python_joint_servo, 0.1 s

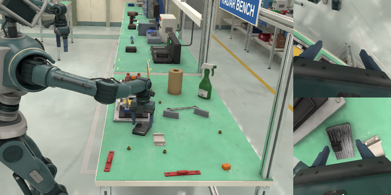R joints 77 50 -91 81 -97 79 -7, 519 -312 887, 0 0 -100, 63 -77 0, 77. L joints -15 127 37 123 -51 84 -132, 328 256 1162, 0 0 -100, 0 100 0, 110. Torso joints 429. Base. Camera -235 -1491 1619, 51 77 -39, 84 -54 3
right.servo_j([1.349, 0.869, -1.580, 1.419, -1.686, 1.372, -0.125])
right.gripper.move(0.077)
left.servo_j([-0.266, 2.214, 0.650, 2.150, -0.890, 1.469, -2.301])
left.gripper.move(0.110)
torso.move(0.429)
base.move(0.000, 0.000, 0.000)

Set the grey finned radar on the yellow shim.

right.servo_j([1.326, 0.857, -1.596, 1.400, -1.696, 1.335, -0.129])
left.servo_j([-0.267, 2.213, 0.649, 2.152, -0.892, 1.467, -2.300])
